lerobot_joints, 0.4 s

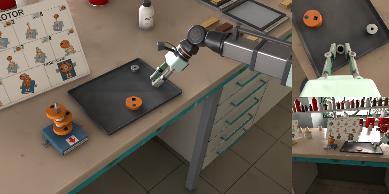R joints 81 85 85 85 35 -62 118, 271 -694 926, 56 -32 -76, -50 -87 0, 25. Torso joints 669. Base. Camera 994 -50 1746, -53 -50 -69, -72 70 4
{"j1.pos": 81.4, "j2.pos": 84.6, "j3.pos": 85.2, "j4.pos": 85.2, "j5.pos": 34.9, "j6.pos": -61.9, "j7.pos": 117.8, "grip.pos": 26, "t1.pos": 668.8, "forward.pos": 0.0, "left.pos": 0.0, "turn_left.pos": 0.0}

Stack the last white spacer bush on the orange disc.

{"j1.pos": 81.4, "j2.pos": 85.1, "j3.pos": 84.8, "j4.pos": 84.8, "j5.pos": 34.7, "j6.pos": -62.3, "j7.pos": 118.1, "grip.pos": 16, "t1.pos": 668.9, "forward.pos": -0.2, "left.pos": 0.0, "turn_left.pos": 0.0}
